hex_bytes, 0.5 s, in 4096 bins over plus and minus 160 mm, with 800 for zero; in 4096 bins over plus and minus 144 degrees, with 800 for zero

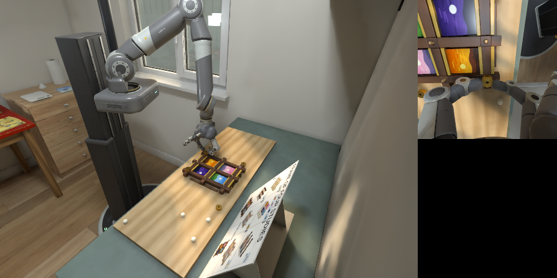R -8 666 921, 1 100 0, -79 0 61, 18, tips 0 -21 159, 30 126 155, 0 19 161, -30 126 155. Base. Camera 729, 0 54 84, 100 -1 0

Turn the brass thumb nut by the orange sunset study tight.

8007F8800802801818DCA80074286180080080080092B89B800800800800800800
